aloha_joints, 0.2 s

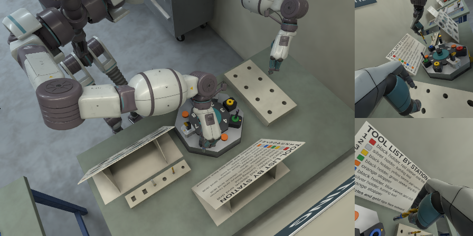R joints 134 12 -115 89 71 -90 99, 801 21 235, -6 -24 -97, 89 -45 5, 3, tips 22 40 153, 24 72 155, 9 55 79. L joints 93 64 -55 74 106 -78 -54, 773 506 233, 1 -1 -100, -50 86 -1, 24, tips 22 -27 153, 22 -89 155, 8 -54 92. Torso joints 453. Base. Camera 1031 -276 1164, -37 28 -89, 71 70 -7
[1.618, 1.113, -0.954, 1.291, 1.856, -1.364, -0.949, 0.20, 0.022, -0.027, 0.153, 0.022, -0.089, 0.155, 0.008, -0.054, 0.092, 2.339, 0.201, -2.007, 1.549, 1.243, -1.566, 1.731, 0.02, 0.022, 0.040, 0.153, 0.024, 0.072, 0.155, 0.009, 0.055, 0.079, 0.453, 0.000, 0.000, 0.000]

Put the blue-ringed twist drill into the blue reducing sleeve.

[1.617, 1.113, -0.954, 1.291, 1.856, -1.363, -0.950, 0.20, 0.022, -0.027, 0.153, 0.023, -0.089, 0.155, 0.008, -0.054, 0.093, 2.363, 0.180, -1.988, 1.618, 1.231, -1.540, 1.687, 0.00, 0.022, 0.048, 0.150, 0.025, 0.065, 0.152, 0.009, 0.055, 0.079, 0.453, 0.000, 0.000, 0.000]
